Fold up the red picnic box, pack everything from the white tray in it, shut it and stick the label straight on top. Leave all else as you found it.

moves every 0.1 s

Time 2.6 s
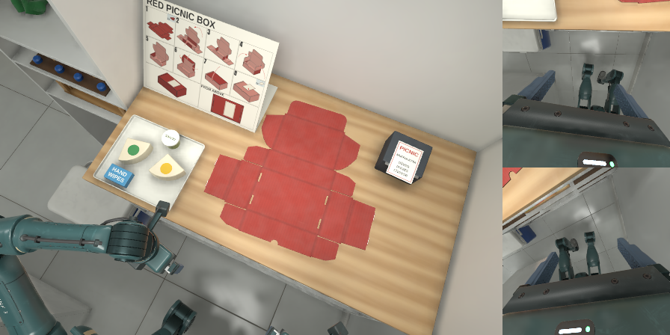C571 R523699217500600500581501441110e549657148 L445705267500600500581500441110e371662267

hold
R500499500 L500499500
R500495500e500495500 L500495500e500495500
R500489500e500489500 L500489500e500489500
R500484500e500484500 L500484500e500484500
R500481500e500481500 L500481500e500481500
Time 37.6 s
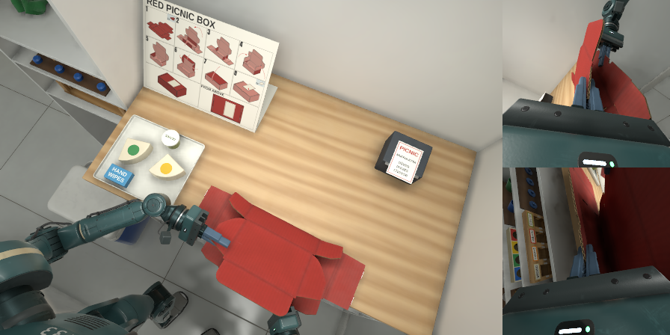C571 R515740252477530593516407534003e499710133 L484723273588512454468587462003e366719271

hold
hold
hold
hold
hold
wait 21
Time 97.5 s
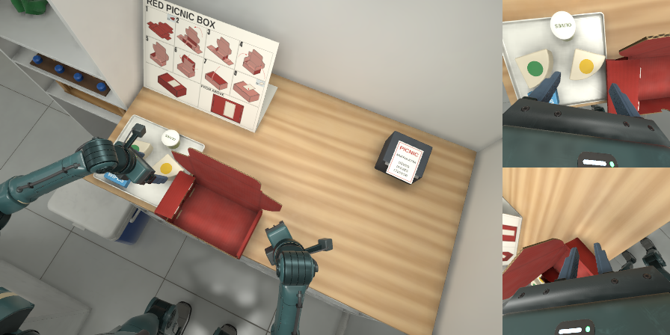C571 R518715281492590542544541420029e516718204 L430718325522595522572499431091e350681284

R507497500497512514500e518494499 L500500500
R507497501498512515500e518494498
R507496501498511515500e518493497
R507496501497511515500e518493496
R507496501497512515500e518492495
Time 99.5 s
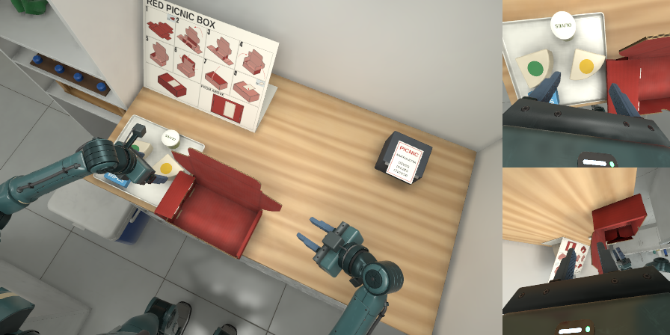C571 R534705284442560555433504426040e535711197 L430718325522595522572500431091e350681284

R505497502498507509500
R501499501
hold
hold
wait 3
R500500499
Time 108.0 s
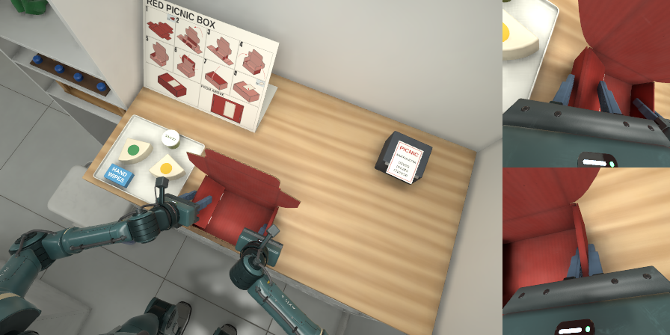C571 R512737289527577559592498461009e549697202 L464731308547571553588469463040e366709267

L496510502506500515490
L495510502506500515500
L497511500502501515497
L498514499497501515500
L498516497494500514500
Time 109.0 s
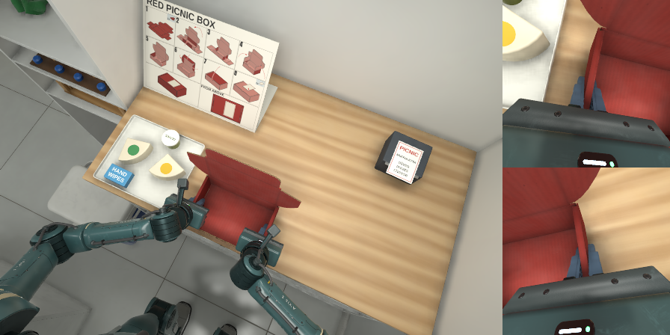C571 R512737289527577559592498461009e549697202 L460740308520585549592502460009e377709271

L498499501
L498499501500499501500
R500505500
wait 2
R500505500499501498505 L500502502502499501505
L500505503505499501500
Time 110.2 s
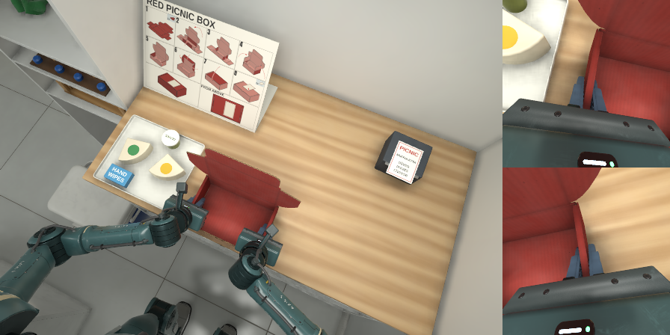C571 R512738289528576559592496461010e548697203 L460740309521580556591504459011e376709270

R498519498497501495500 L501518503508499503505
L501518503
hold
R498517499
hold
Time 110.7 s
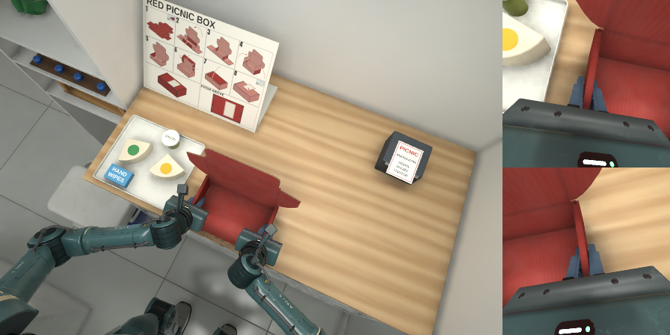C571 R512739289529576558592494462011e548697203 L461740309521579558591506459011e376709270

hold
hold
hold
R498517499498501497515 L501518502505498502515
hold
hold
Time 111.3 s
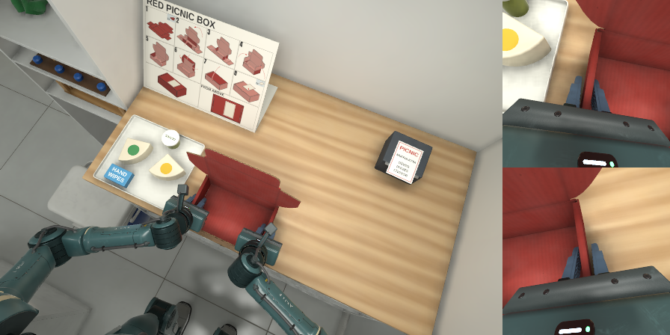C571 R512739289529578556592493462025e548697204 L460741309520579558591507459023e376710270

R498515500501502497500
Re496504501
hold
R498509501503501499500 L502514502504498499500
R498500501505501502500 L502507502502498496500e495501499
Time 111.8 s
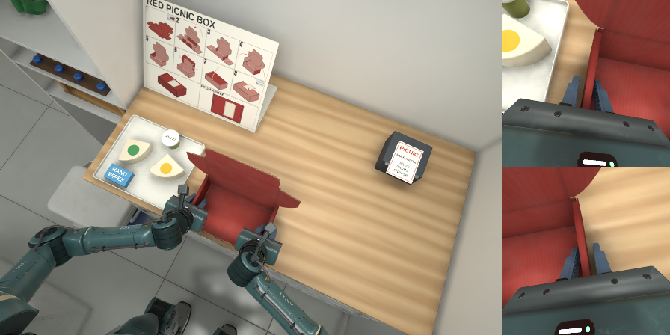C571 R512739289529578555592492462026e548696205 L460740309519579559591508459026e376710270

R498487498506502504500 L502499503501498494500
R496473493505502503500 L501492504502498494500
R495463488504502503500 L501490503502499494500
R494461483502504505500 L500493500
R497467484500507508500e507490499
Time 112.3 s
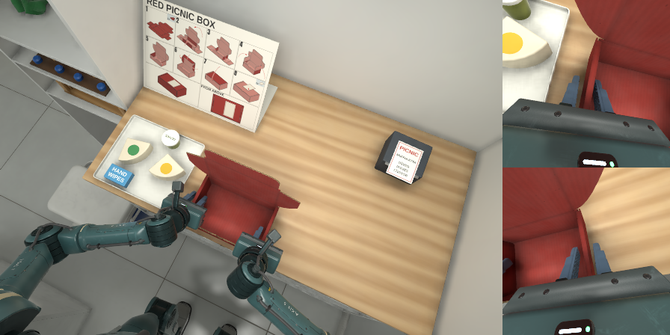C571 R510725283524578558591503459026e551694202 L461737310525577559592500460026e373709271

R502479490498509511500
R506489495497511514500 L501501500
R506493498497512515500
R507495499497512515500
R507497499498512515500
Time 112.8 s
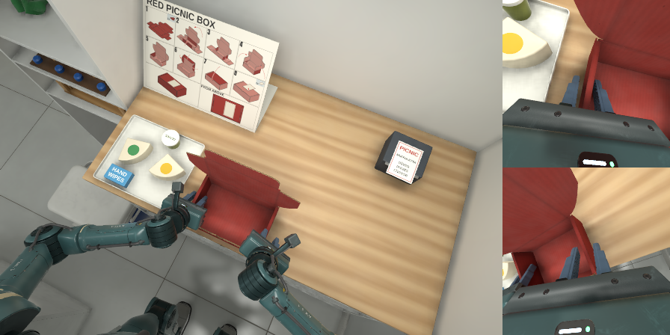C571 R512718280514585550578521441026e553692200 L461737310525577559592500460026e374709270

R507498499498512515504
R507498500497511515500
R507497501497511515500
R507497500498512515500
R507498500498512515500
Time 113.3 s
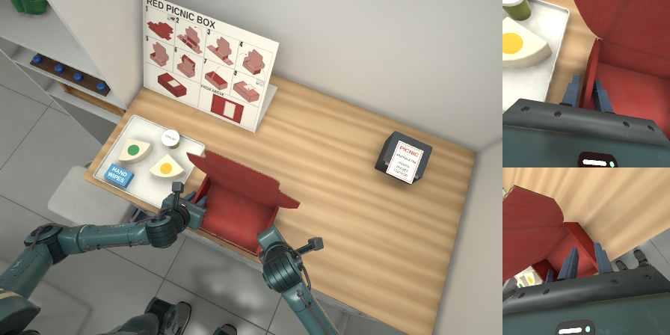C571 R516716280501590544558535426030e554692197 L461737310525577559592500460026e374709270

R507498500497512515500
R507497501497512515500
R507496501498511515500
R507497500498511515503
R507497500497512515500
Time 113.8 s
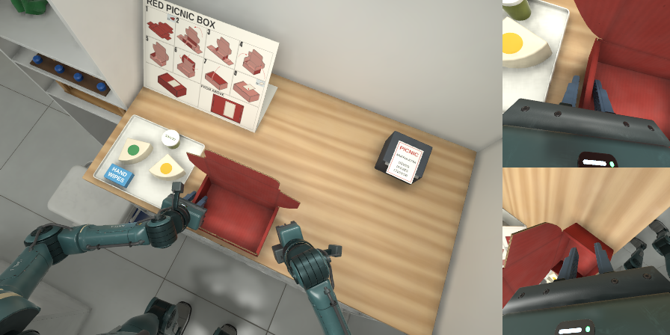C571 R520714280483590541526544414033e555693193 L461737310525577559592500460026e374709270

R506496501497512514500
R506496502497512514500
R507496502498511515500
R507496501498511515500
R507497501498512515500
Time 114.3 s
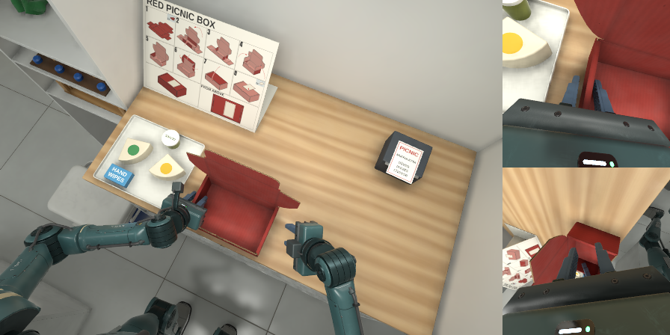C571 R523712281469586541497542410033e554695191 L461737310525577559592500460026e374709270

R507496502497512515500e501501494
R507496501497512515504
R507495502498512515500
R508495502498511515500
R508495502497511515500
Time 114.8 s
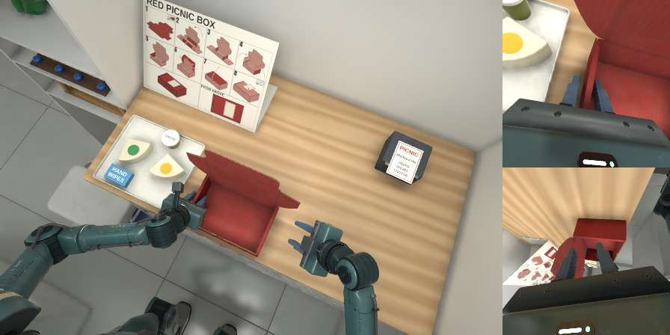C571 R527709282454576546464531412037e554696188 L461737310525577559592500460026e374709270

R507495502497512514500
R507496502497512514500
R508496502498512515500
R508495502498512515500
R508495502497511515503
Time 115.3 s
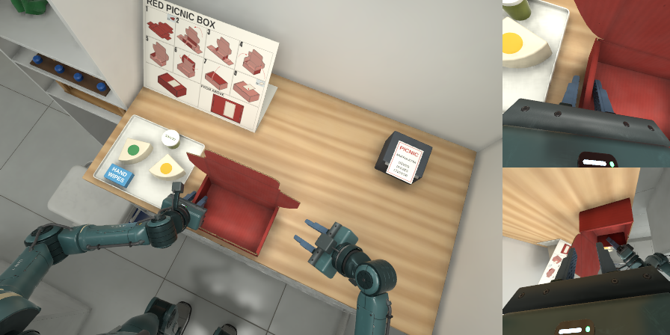C571 R532706283445565553439513422037e552698185 L461737310525577559592500460026e374709270

R508494502497511515500
R506496502498509512500
R503498501
R501500500500501501500
hold
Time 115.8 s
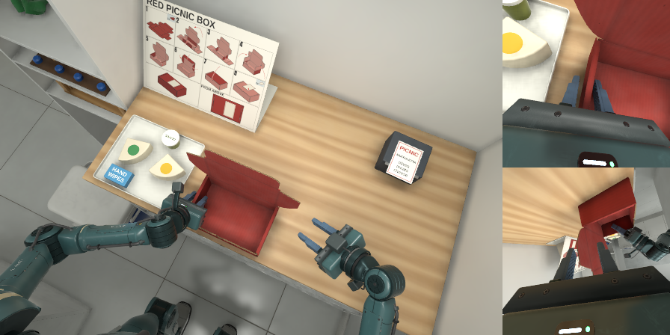C571 R534704284442557558429500429040e551700183 L461737310525577559592500460026e374709270

hold
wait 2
L495481490
L490462482499501501510
L483459488497504502500
L477468499495507504521
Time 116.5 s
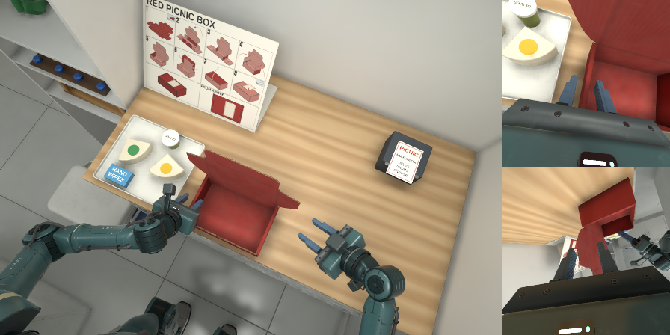C571 R534704284442557558429500429040e551700183 L457725305526578557591500458036e372707272

L473481512493508506500
L473492520491509506519e475478513
L474497523491510506500
L474497524491510506519
L473497523491510506500
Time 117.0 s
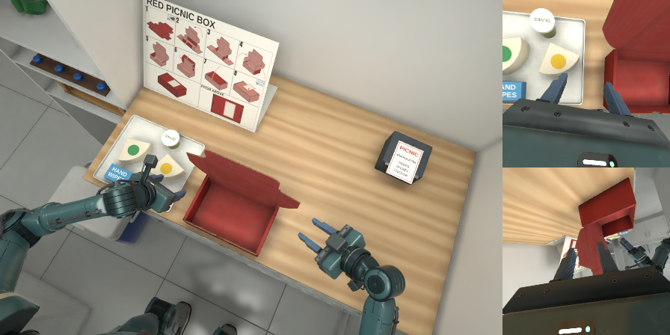C571 R534704284442557558429500429040e551700183 L443720314526588540582502443073e360696278

L473497523491510506518
L473497523491510506500
L475497522492509506500
L485498514495506504500
hold
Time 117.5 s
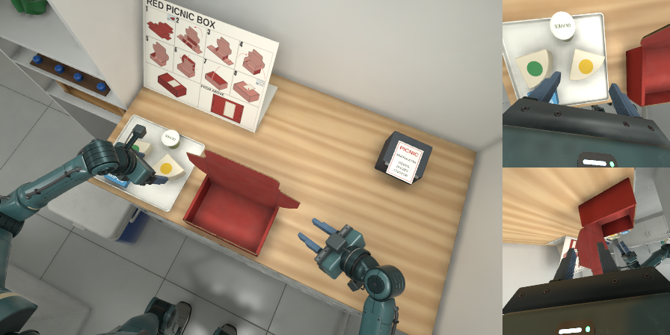C571 R534704284442557558429500429040e551700183 L430718325522595522572500430091e354688281

L499500500
hold
L501503501
L508517508
L514531514
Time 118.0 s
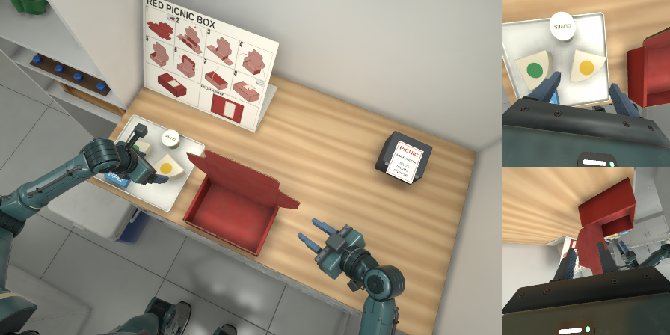C571 R534704284442557558429500429040e551700183 L431721326521595522572500430091e355689281

L513536512500501500500
L508533507
L503530503
L501527501
L500517500
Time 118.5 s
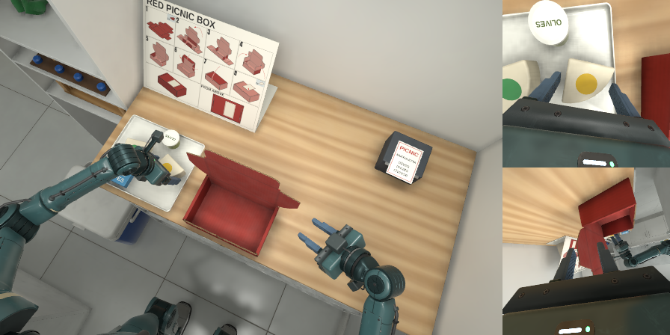C571 R534704284442557558429500429040e551700183 L434737330521595522571500430091e359695279

hold
L500500500
L500499500500500500497
hold
L500500500500500500497
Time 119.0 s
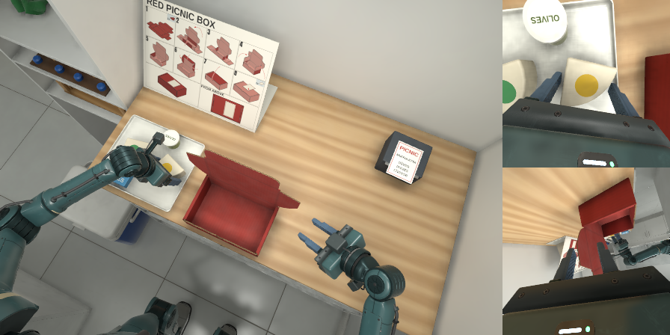C571 R534704284442557558429500429040e551700183 L435740330522595522571500430088e359695279

hold
L500500500500500500497
hold
L500500500500500500497
hold
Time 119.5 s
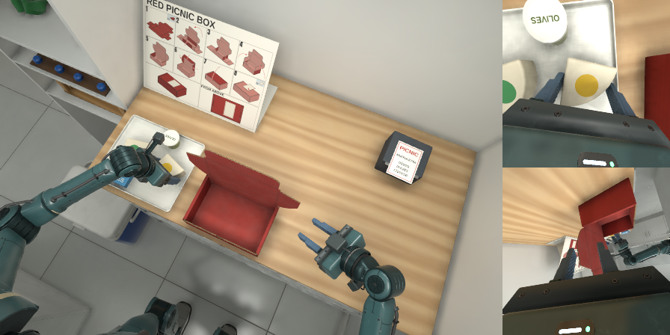C571 R534704284442557558429500429040e551700183 L435740330522595522571500430079e359695279

L500500500500500500497
hold
L500500500500500500497
hold
L500500500500500500497
hold
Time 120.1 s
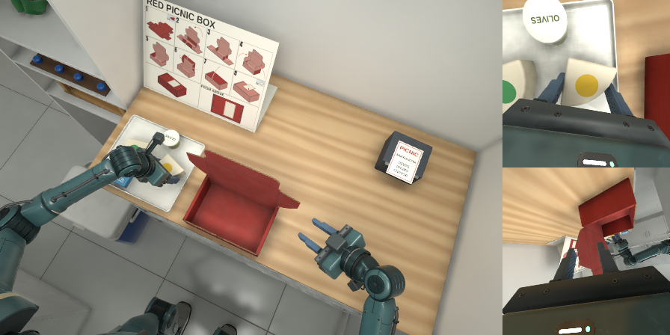C571 R534704284442557558429500429040e551700183 L435740330522595522571500430072e359695279

L500497500500500500497
L500485500500500500497
L500470501500500500497
L500456500
L501450498500499500497
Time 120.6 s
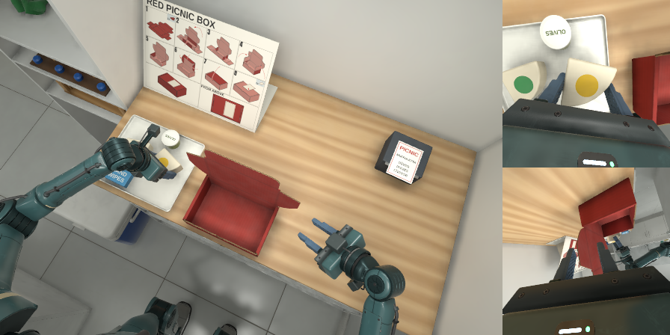C571 R534704284442557558429500429040e551700183 L435726330521595522571500430071e359692282

L507453489500497500500
L514461478500494500500
L522477468500491500500
L528492463500488500497
L536499465500488500500e533504506
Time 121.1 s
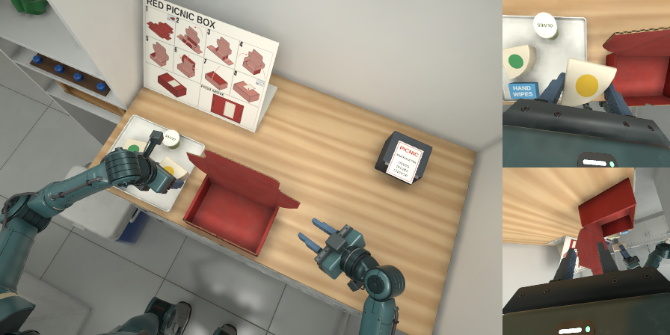C571 R534704284442557558429500429040e551700183 L443712318518595525580500440071e368691286

L542500470500489500500e536493513
L546501476500490500500e539484517
L548502479499490500500e544485513
L549501481499491500500e547487508
L545501483500492499500e545489503
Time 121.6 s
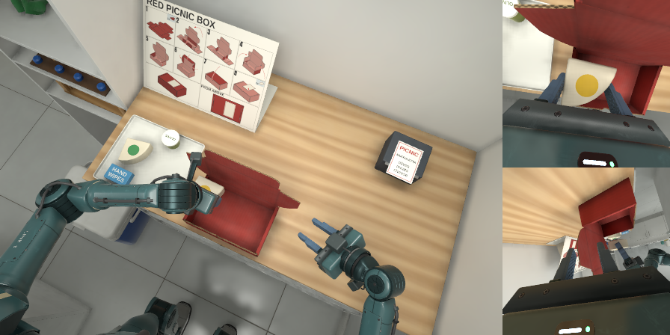C571 R534704284442558558429500429040e551700183 L471713304513595528590501457071e390685293

L528500490500495499500e528493501
hold
L500500500
hold
L500502501
